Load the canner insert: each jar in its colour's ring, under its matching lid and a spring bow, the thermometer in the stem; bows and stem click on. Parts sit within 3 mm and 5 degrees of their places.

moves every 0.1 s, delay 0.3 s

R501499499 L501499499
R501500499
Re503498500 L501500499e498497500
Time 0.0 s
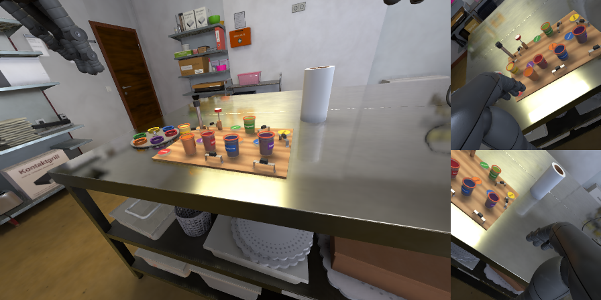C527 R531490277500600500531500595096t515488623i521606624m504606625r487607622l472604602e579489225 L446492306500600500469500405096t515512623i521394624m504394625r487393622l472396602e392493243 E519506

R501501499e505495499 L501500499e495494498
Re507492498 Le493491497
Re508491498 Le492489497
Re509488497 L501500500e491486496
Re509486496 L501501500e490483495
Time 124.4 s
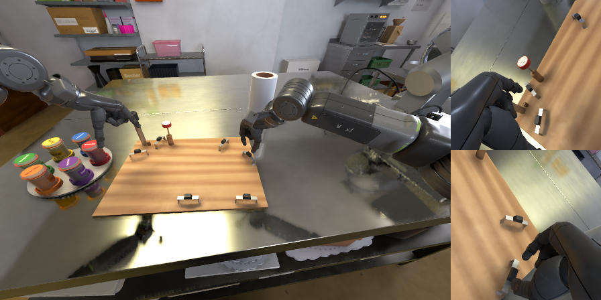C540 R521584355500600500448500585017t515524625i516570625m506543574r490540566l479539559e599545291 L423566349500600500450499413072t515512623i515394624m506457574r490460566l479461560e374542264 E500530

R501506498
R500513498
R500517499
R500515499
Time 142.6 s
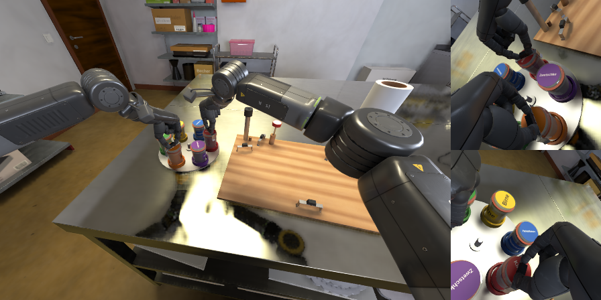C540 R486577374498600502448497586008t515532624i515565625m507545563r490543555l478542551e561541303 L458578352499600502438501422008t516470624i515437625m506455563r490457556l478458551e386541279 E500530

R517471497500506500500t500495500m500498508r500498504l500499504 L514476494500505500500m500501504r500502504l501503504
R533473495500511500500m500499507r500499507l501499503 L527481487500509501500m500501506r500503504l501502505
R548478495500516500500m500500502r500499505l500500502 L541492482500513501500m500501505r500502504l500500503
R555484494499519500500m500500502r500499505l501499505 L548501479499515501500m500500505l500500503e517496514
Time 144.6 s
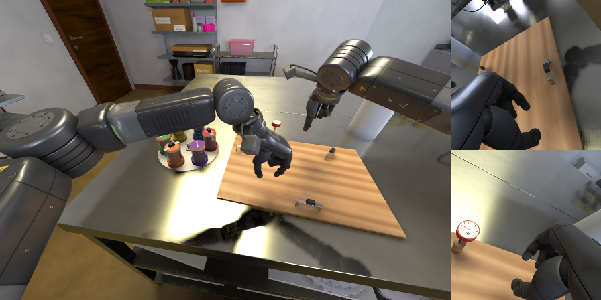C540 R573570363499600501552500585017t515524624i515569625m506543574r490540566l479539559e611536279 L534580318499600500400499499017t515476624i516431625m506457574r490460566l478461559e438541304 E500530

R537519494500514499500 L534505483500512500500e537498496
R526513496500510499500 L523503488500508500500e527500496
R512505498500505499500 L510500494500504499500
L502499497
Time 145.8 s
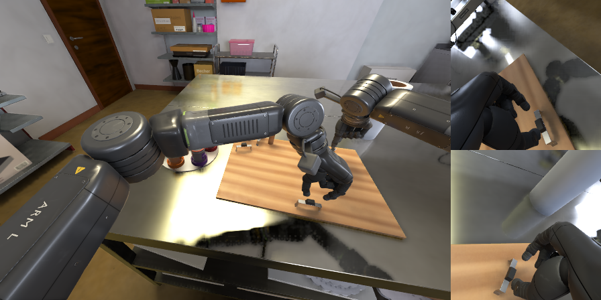C540 R598584360500600501576499565017t515524624i515569625m506543574r490540566l479539559e617541274 L557584307499600500403499525017t515476624i516431625m506457574r490460566l478461559e458542303 E500530

hold
R499506499 L498506499
R499514499 L498514500
R499518500 L498518500
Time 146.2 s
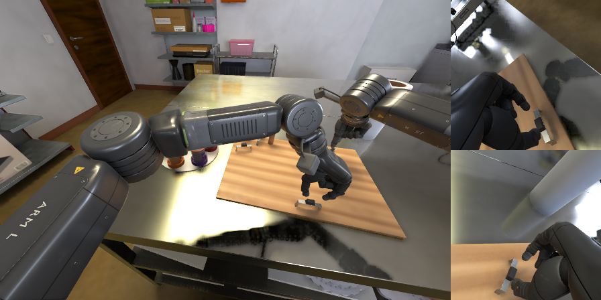C540 R598583360500600501576499565017t515524624i515569625m506543574r490540566l479539559e617541274 L556584307499600500403499525017t515476624i516431625m506457574r490460566l478461559e458542303 E500530

R499516500 L499516500
R499509499 L499510499
R499502498500501500500
hold
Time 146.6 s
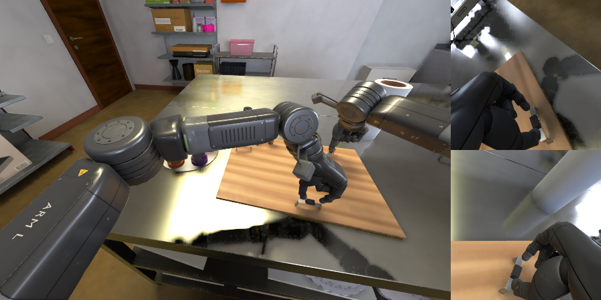C540 R597589360500600501576500565017t515524624i515569625m506543574r490540566l479539559e617544274 L556589307499600500403499525017t515476624i516431625m506457574r490460566l478461559e457546303 E500530

R499499499500500500500 Li499499500
L499499499
Rt500505500i500495500 Lt500495500i500505500
Rt500511500i500489500 Lt500490500i501511500
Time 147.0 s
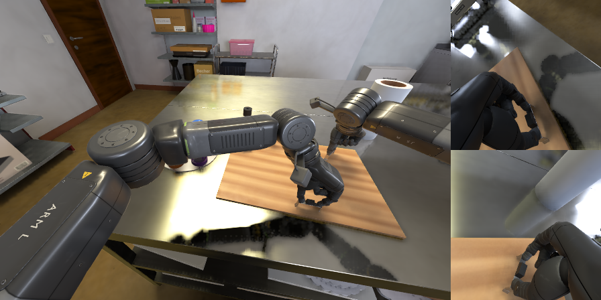C540 R597591360500600500577500564017t515524624i515569625m506543574r490540566l479539559e617544274 L556591307499600500403499525017t515476624i516431625m506457574r490460566l478461559e457547304 E500530

Rt500509500i500491500 Lt500489500i501511500
Rt500503499i500496499 Lt500498500i500503499
Rt501507497i501494497m500500497r500500497l500500498 Lt501494498i501506497m500500497r500500498l501500498
Rt501513495i502488495l501500497 Lt501489496i502511495r500500497
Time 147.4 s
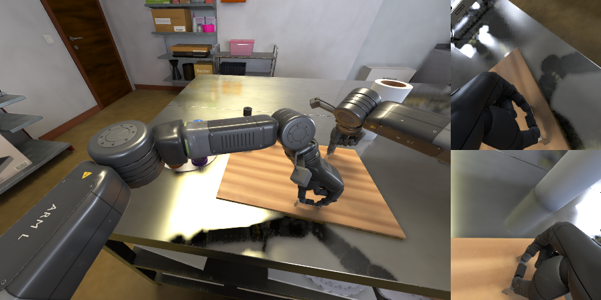C540 R597591360500600501577500564008t515530625i515563626m506543574r490540566l479539559e617544274 L556591307500600500403500525008t515470624i516437626m506457574r490460566l478461559e457547304 E500530

Ri502489496m500500497r500500497 L499493499t501488496i502512496m500500497l501500497
Rt501514496i502488496m500500497r500500497l501501497 L498483499t501486496i502513496m500500497r500500497
Rm500500497 L489473504500497500500m500500497r500500497l500500498
Rm500500497r500500497l500500498 L475468512500493500500m500500497r500500497l500500498e478479500
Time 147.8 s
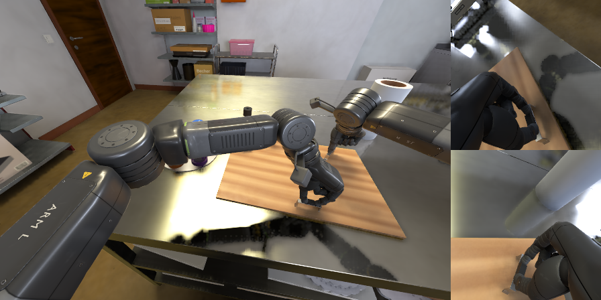C540 R597591360500600500577500564005t515532623i516561624m506544571r490540563l479539557e617544274 L556591307499600500403499525005t516468624i516439624m506456572r490460563l479461557e457547303 E500530

R499492499m500500497r500500497l500500498 L463468518500489500500m500500497r500500497l500499498
R498483499 L456471522500488500500
R493472499500498500500t502513496m500500497r500501497l500501498 L454474523500487500500m500500497r500499498l500499498
R484462498500495500500e494483503 L453476524500486500500
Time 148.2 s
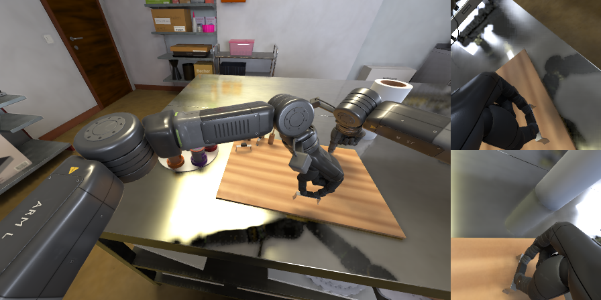C540 R597591360500600500577500564005t515532623i516561625m506544568r490540560l479540554e617544274 L550581311499600500402499519005t516468624i516439625m507456568r490460560l479460555e449539303 E500530

R470464498500490500500m500500497l500501498 L453478524500486500500m500500497r499499498l500499498e461488493
R456475497500486500500m500501498r499501499l500501499 L451481525500486501500e463488491
R448487496500483500500 L450485525500486501500e464491490
R445493496500482500500 L450490526500486500500m500499499r500498499
